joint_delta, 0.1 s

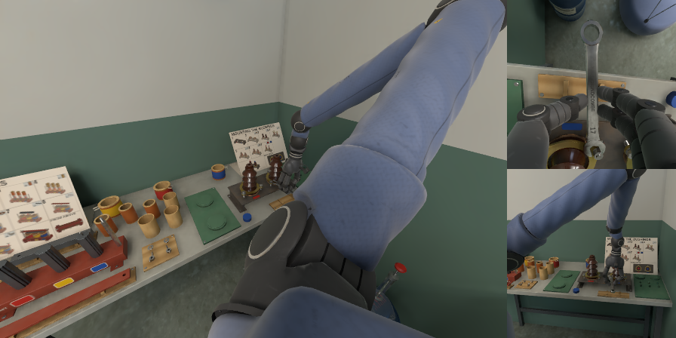R joints 36 135 -77 121 -44 21 30, 178 -796 89, 5 9 -99, 53 84 10, 11, tips 0 -16 176, 15 16 177, -15 19 177. Torso joints 614. Base. Head -68 32. Camera 84 -92 643, 32 -78 -53, -93 -38 0

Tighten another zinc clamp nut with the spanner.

R499497505499499500503489t500527486i500479491m500481492 B500500500 E501500
